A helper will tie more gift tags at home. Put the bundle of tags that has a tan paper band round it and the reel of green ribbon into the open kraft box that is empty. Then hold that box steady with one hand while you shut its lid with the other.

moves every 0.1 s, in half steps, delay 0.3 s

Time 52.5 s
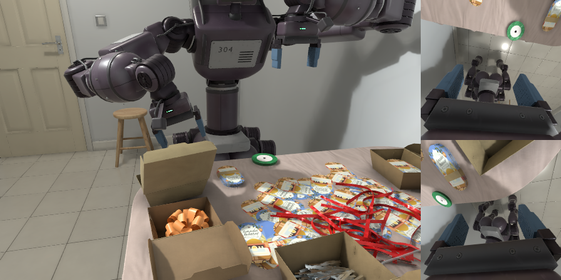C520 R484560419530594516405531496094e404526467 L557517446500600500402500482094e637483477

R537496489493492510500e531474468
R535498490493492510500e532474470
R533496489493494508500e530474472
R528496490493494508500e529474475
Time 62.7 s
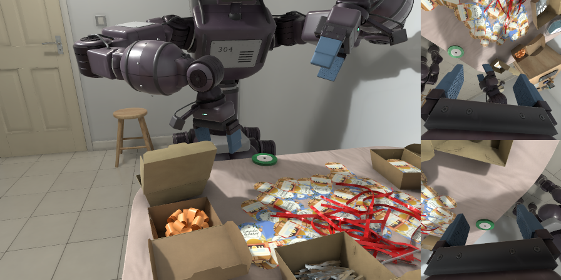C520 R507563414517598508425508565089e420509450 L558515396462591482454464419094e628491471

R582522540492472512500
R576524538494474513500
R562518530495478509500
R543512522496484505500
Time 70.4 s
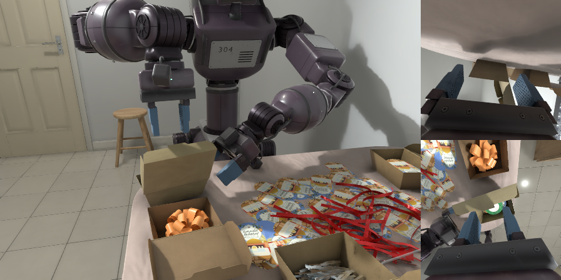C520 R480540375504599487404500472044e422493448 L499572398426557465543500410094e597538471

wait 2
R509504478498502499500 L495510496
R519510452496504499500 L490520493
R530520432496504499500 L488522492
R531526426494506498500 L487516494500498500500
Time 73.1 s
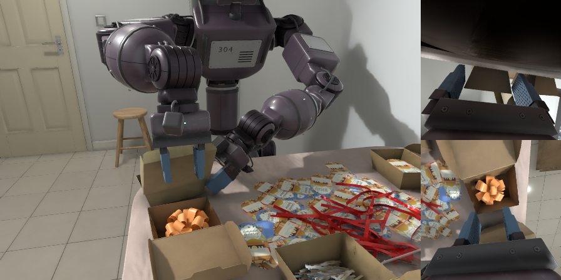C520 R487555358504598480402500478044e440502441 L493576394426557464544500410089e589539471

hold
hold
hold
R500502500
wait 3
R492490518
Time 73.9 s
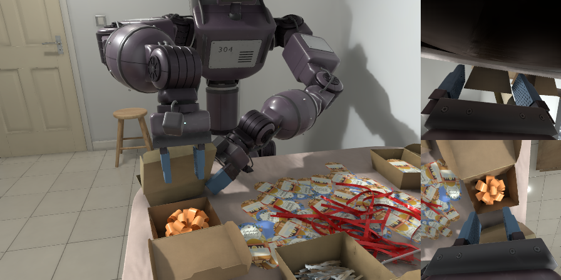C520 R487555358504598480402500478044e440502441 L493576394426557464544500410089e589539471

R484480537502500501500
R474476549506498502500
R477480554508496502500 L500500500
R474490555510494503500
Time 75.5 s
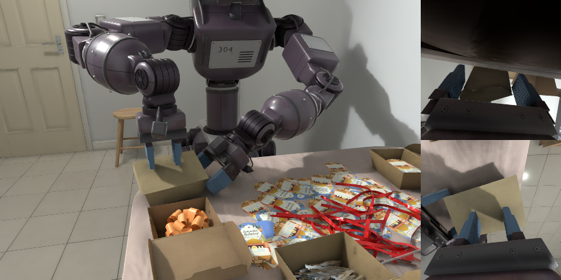C520 R474562388501600496405499468044e415501452 L493576394426557464544500410089e589539471

L502500501500502500500
R498500499 L503500503500512500500
R498504499 L507500504500522500500
R499508502 L509500505500526500500
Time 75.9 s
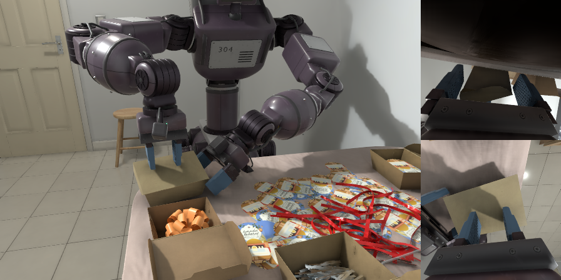C520 R474562388501600497405500468044e415501452 L493576394426557464544500410094e588539471

R499514504502498501500 L509500505500526500500
R498518506 L505500504500518500500
R498524506504498501500
R498520506504498501500 L499500502500502500500
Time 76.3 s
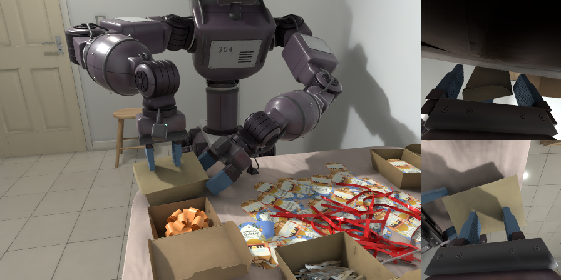C520 R474563388501600496405500468044e415502452 L494576395422557474531500405094e588540471

R499514502e503498499
R500508500
R500506500500498500500
R499508502502498501500
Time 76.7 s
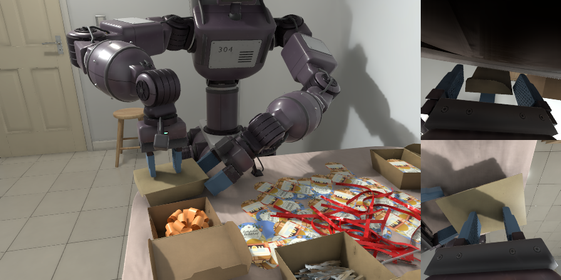C520 R473567389500600499406500466044e416504452 L495576396420557481523500403094e586540471

R498506499
R500504500
R500504500
hold
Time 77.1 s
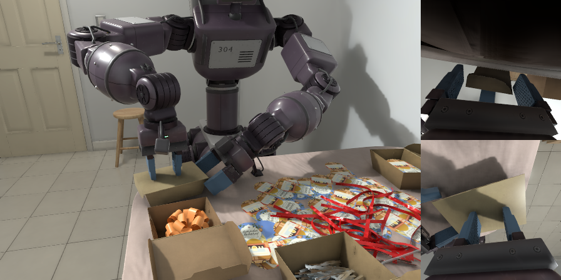C520 R473569389500600500406500465044e416503452 L495576396420557481523500403094e586540471

hold
R500480500 L518498503
R499452502500500500540 L536492507e541498502
R491424510500500500540 L545476512e558490501
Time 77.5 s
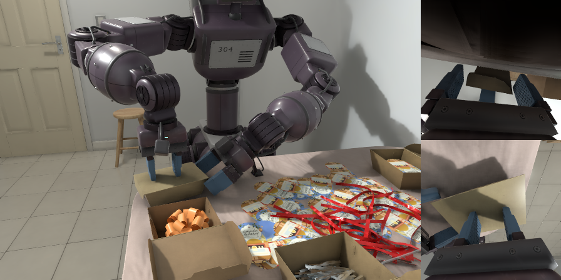C520 R473569389500600500406500465043e416504452 L495576396420557481523500403094e586540471

R478414523500500500540 L542460519
R463422537500500500540 L544448526
R456436547500500500539 L547440529
R460452542 L538448525
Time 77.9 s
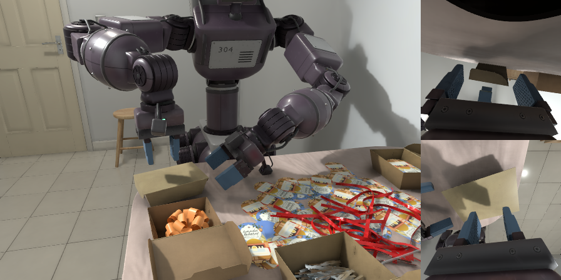C520 R472560390500600500406500465044e414499453 L501573397420557481523500403094e594539471

R471468531 L524464518
R485486514 L512484508
R494496505502500501500
hold
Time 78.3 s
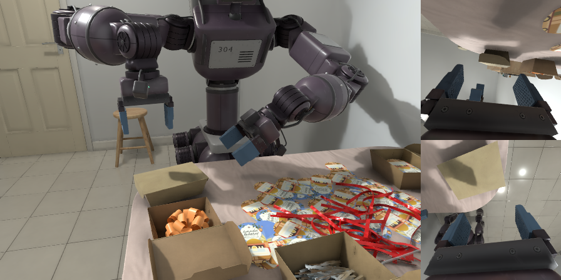C520 R463545399500600499406500465092e403491460 L511561403420557481523499403094e608535473

hold
hold
hold
hold
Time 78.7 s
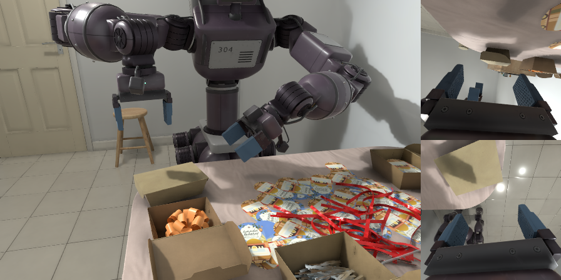C520 R462544401500600500406500465094e401489462 L512560404420557481523500403094e611534473

hold
hold
hold
hold
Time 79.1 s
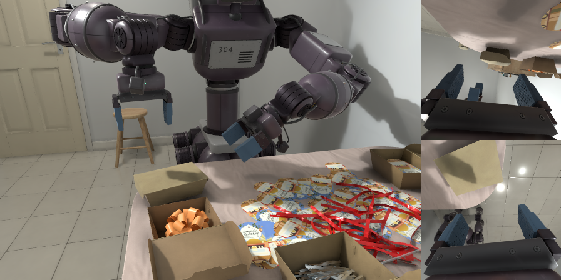C520 R462544401500600500406500465094e401489462 L512560404420557481523500403094e611534473

hold
hold
hold
hold
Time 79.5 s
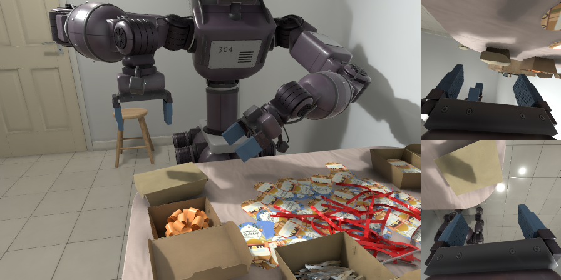C520 R462544401500600500406500465094e401489462 L512560404420557481523500403094e611534473

done
